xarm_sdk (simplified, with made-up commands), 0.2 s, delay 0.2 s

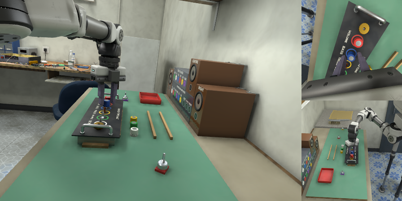R 623 23 75, 0 -1 -100, 89 45 0, 35. Base. Camera 579 -616 272, 29 92 -27, 95 -27 12
arm.set_servo_cartesian([623.5, 22.7, 74.7, -179.8, 0.2, 116.7])
arm.set_gripper_position(268)
base.move(0.0, 0.0, 0.0)

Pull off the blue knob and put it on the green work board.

arm.set_servo_cartesian([623.5, 22.7, 69.7, -179.8, 0.2, 116.7])
arm.set_gripper_position(0)
base.move(-0.2, 0.0, 0.0)
